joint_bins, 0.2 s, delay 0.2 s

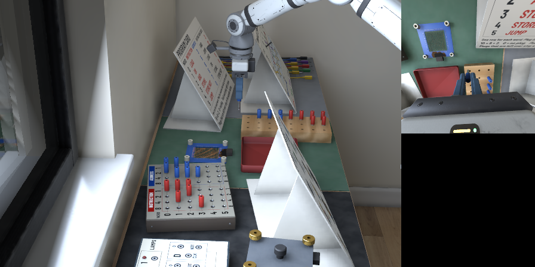R joints 44 55 67 0 57 -39, 555 -476 149, 1 -1 -100, -8 -100 1, 12. Torso joints 512. Base. Camera 703 1344 880, -1 -90 -43, -100 2 0

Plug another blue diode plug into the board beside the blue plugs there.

114 124 137 127 123 139 0 128 128 128 128
